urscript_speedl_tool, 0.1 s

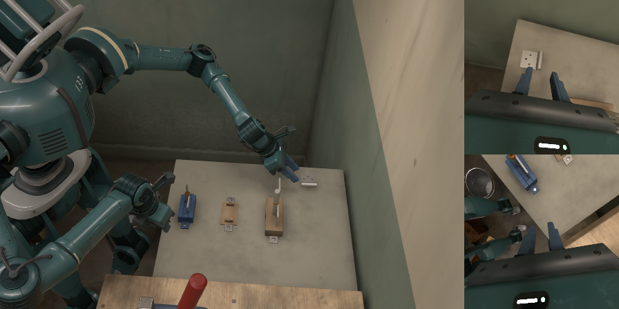R -163 1037 752, 18 95 24, 87 -5 -49, 25. L 209 1108 1001, 65 75 -7, -9 -1 -100, 36. Base. Camera 1170, 1 72 70, 100 -2 0

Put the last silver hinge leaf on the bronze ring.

speedl(in_tool([0.000, 0.000, 0.000, 0.00, 0.00, 0.00]), a=5) # right
rq_move(197) # right
speedl(in_tool([0.005, -0.003, 0.000, 0.05, 0.03, -0.06]), a=5) # left
rq_move(172) # left
set_base([0.000, 0.000, 0.00])
